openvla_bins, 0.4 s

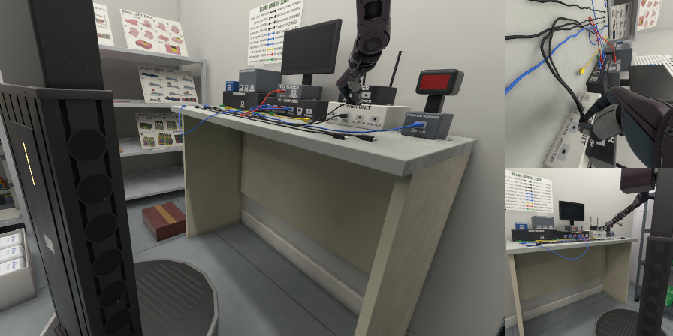R 296 -194 666, 53 65 55, -48 -30 82, 1, tips 15 30 104, 14 50 104, 6 38 53, -8 36 47, -18 35 42. Base. Camera 939, 6 -95 -31

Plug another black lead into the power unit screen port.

134 149 147 127 107 124 0 128 128 128 128 128 128 128 128 128 128 128 128 128 128 128 128 128 128
